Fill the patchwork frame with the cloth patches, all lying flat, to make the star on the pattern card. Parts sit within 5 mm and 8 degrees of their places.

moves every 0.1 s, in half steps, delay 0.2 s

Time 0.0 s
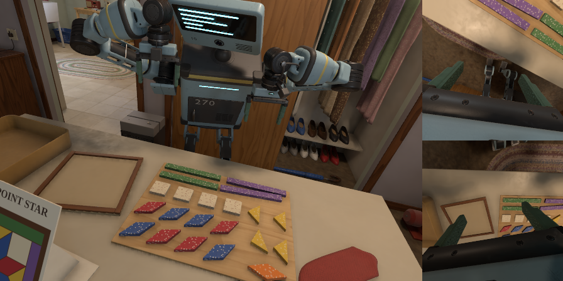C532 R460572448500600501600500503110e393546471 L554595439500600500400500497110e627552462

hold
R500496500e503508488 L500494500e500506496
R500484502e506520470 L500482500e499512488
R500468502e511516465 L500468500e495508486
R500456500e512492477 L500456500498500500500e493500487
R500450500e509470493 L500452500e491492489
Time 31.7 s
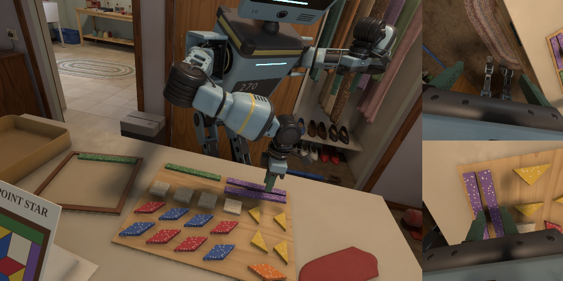C532 R560631396500600501487501401031e486554401 L629567462500600500415500447110e679543511

R498500500500500500497
R486508503500500500497
R473516506500500500497
R465526507
R465532507500500498497
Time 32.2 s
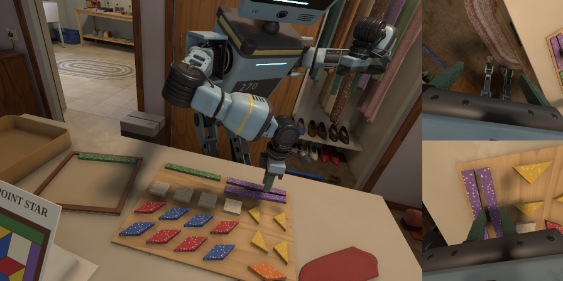C532 R558632397499600501487501401026e485554401 L629567462500600500415500447110e679543511

R474532504
R486522503500500500497
R494514502
R498508500500500500497
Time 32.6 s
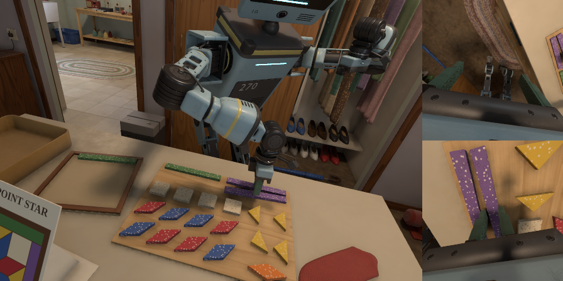C532 R552638398500600501487501401020e479557402 L629567462500600500415500447110e679543511

R500506500
R500508500500500500497
Re504496498
R500502500500500500497
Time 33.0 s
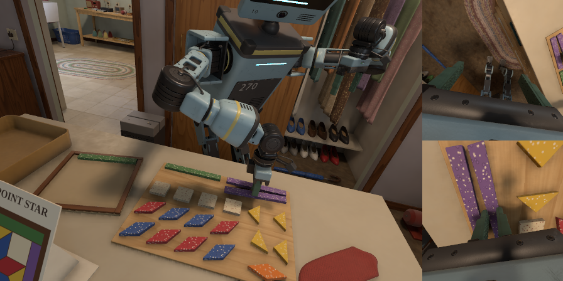C532 R551640398500600501487501401014e479558402 L629567462500600500415500447110e679543511

hold
R500500500500500500497
hold
R500500500500500500497
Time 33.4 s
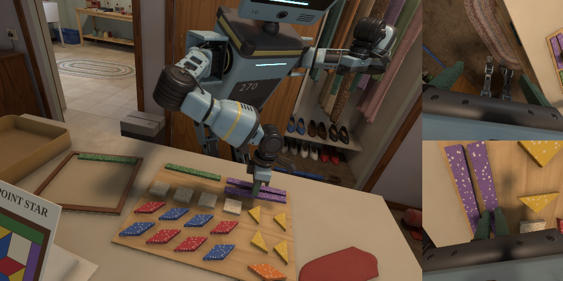C532 R551641398500600501487501401005e479557402 L629567462500600500415500447110e679543511

R500502500
R502504500
R506506498
R510504495
